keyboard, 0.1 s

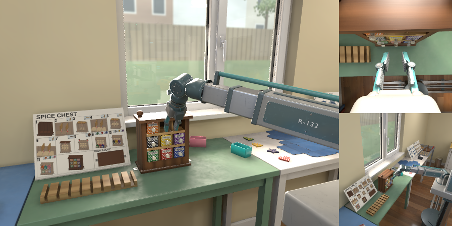R 6 289 964, -17 85 50, 93 -2 35, 32. Base. Camera 1318, 0 23 97, 100 0 0

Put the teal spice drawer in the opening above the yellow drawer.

> d21 f5 w11 k2 q1 l2 z9
